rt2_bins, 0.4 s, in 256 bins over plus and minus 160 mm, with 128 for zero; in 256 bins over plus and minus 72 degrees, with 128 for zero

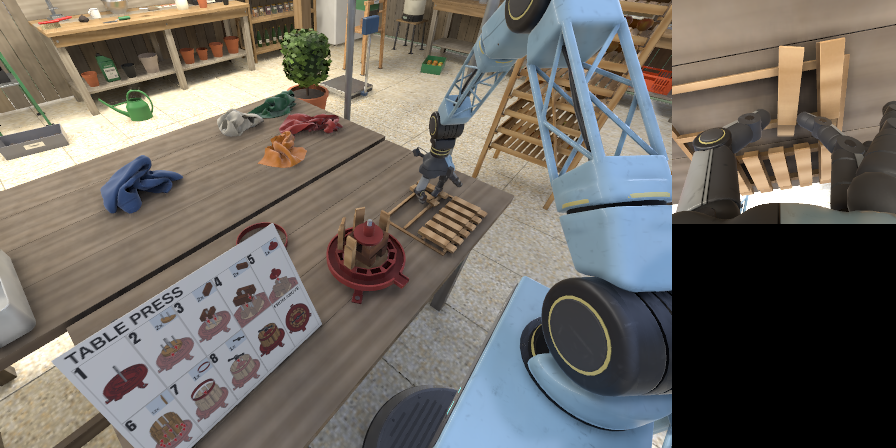R 527 -532 39, -2 -5 -100, -26 -96 6, 36, tips 0 -31 176, 30 124 157, 0 28 178, -30 123 159. Camera 219 372 744, 46 -55 -70, -76 -65 2

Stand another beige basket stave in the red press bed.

0 127 127 121 128 128 128 196 128 128 128 128 128 128 128 128 128 128 128 128
